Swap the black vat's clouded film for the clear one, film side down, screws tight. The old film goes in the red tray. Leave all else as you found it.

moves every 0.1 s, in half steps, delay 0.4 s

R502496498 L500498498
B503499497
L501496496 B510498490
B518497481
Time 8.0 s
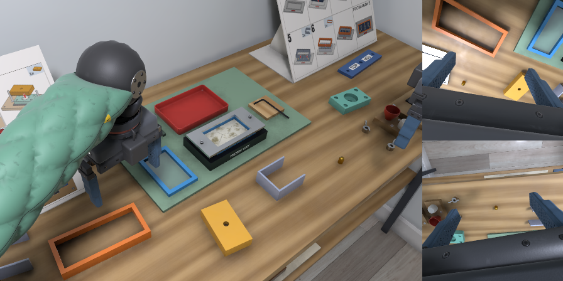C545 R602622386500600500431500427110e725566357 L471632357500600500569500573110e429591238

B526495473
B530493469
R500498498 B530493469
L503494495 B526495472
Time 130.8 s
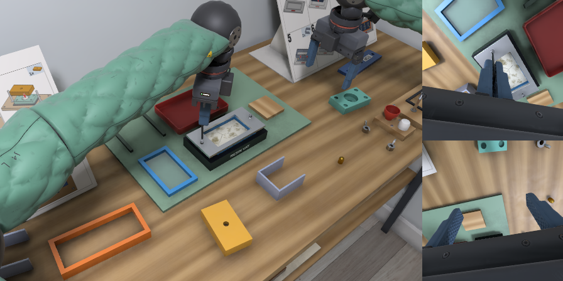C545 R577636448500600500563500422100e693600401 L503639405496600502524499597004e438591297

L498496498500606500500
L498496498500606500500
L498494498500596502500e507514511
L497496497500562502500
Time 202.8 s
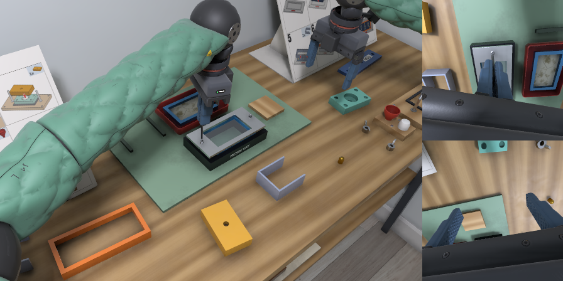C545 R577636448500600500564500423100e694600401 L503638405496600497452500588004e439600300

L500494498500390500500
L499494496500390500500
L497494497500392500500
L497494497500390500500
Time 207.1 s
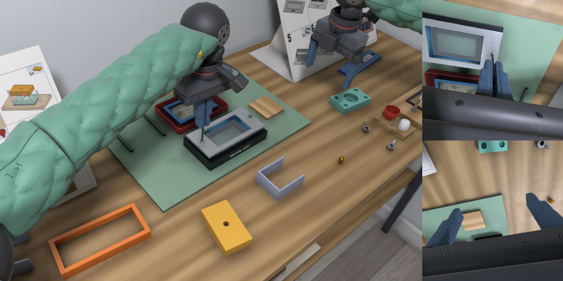C545 R577636448500600500564500423100e694600401 L503641405502600495414500450004e438598299

L501498496498610500500
L501498496498610500500
L499498496500610500500
L499498494500612500500
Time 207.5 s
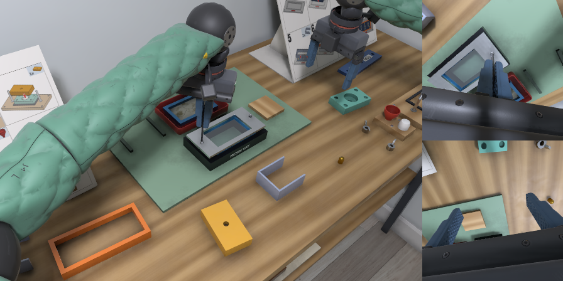C545 R577636448500600500564500423100e694600401 L503641405498600496405500531004e438600300

L499498494500610500500
L499498496498610500500
L499498496498608500500
L499498496498612500500
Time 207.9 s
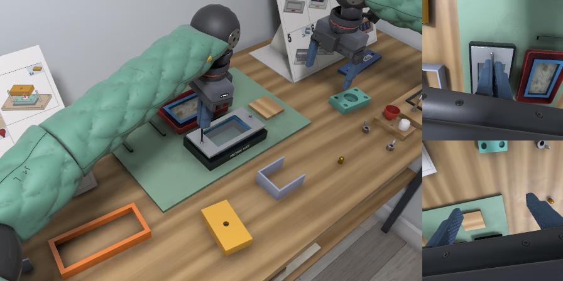C545 R577636448500600500564500423100e694600401 L503641405495600498460500591004e438601300

L499498496498608500500
L499498496500608500500
L499498496500608500500
L497498497498604500500
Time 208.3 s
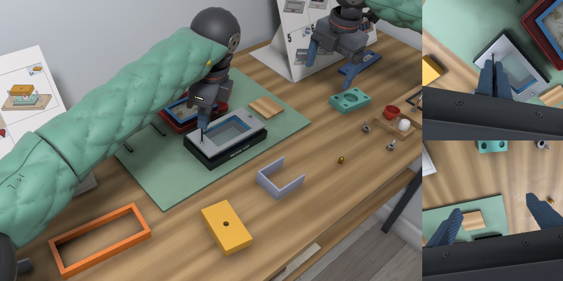C545 R577636448500600500564500423100e694600401 L503641405495600502541500591004e437603298

L499496496498588502500
L499490496500550502500
L499484496500496500500
L499484496500442500500
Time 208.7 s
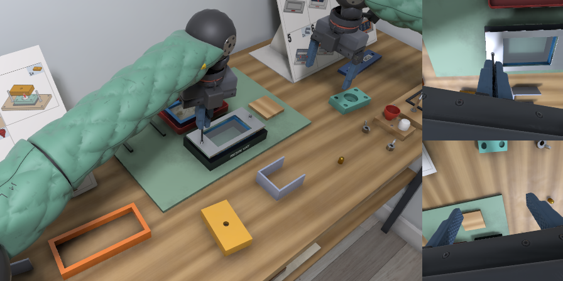C545 R577636448500600500564500423100e694600401 L503642405499600505595499532004e435605297

L501492496500408500500
L502496498500398500500e513490513
L502494498500396500500
L502492498500392500500
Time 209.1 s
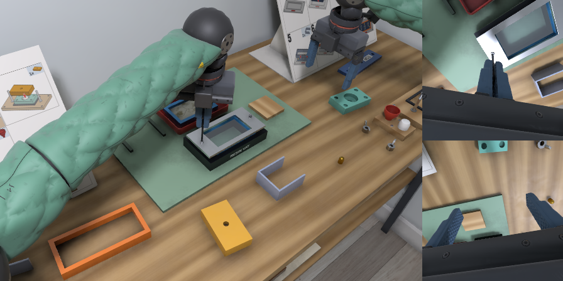C545 R577636448500600500564500423100e694600401 L503640405500600505600500497004e435606297

L502496498500390500500
L500494498502390500500
L500494498502392500500
L500494498500390500500
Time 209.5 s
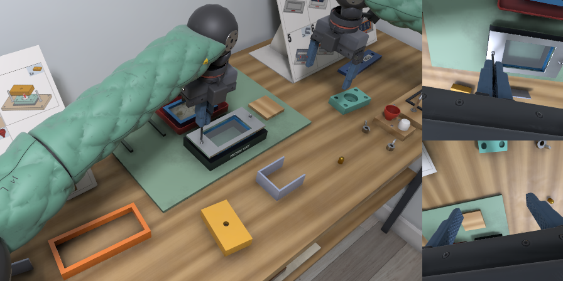C545 R577636448500600500564500423100e694600401 L503639405497600504576500565004e436602298

L500494498500388500500
L500492498500388500500
L500494498500388500500
L500494498500392500500
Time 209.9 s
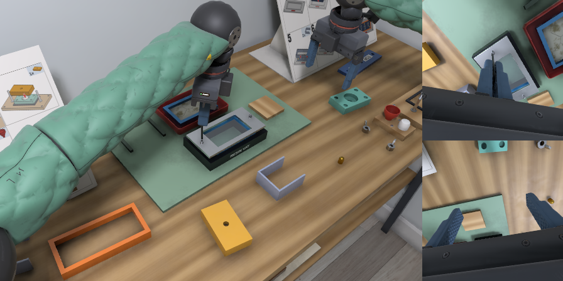C545 R577636448500600500564500423100e694600401 L503639405495600500504500600004e438600299

L500494498500390500500
L500494498500392502500
L500496498500392502500e508492506
L500494498502390500500
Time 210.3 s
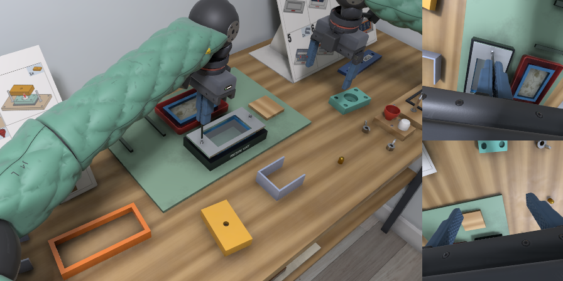C545 R577636448500600500564500423100e694600401 L503638405497600496427500569004e439599300

L499492496502390500500
L499494496500388500500
L499494496500390500500
L499494496500390500500
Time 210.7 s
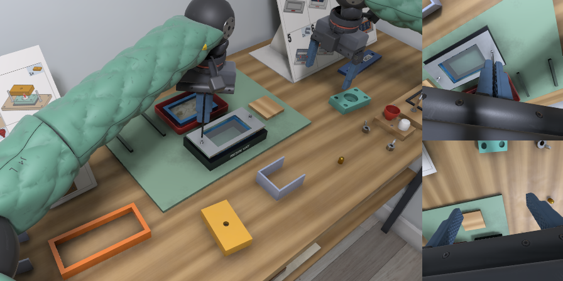C545 R577636448500600500564500423100e694600401 L503638405500600495400500491004e439596299

L499494496500394500500
L500494498500396500500
L499494496500392500500
L499494496500396500500
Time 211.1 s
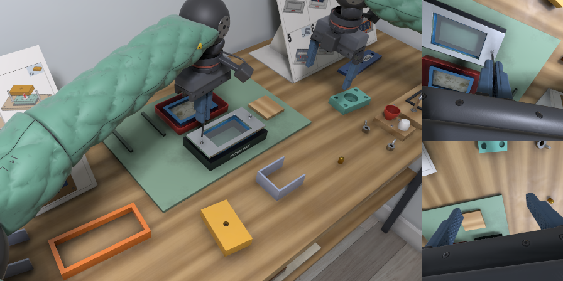C545 R577636448500600500564500423100e694600401 L503637405504600497440500420004e437594297

L499494496500426500500
L499496496502470500500
hold
L500496498500498500500
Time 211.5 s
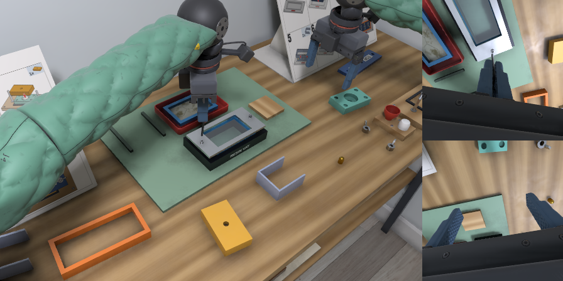C545 R577636448500600500564500423100e694600401 L503637405505600501516500401004e436590295

hold
hold
L501508496
L501518494
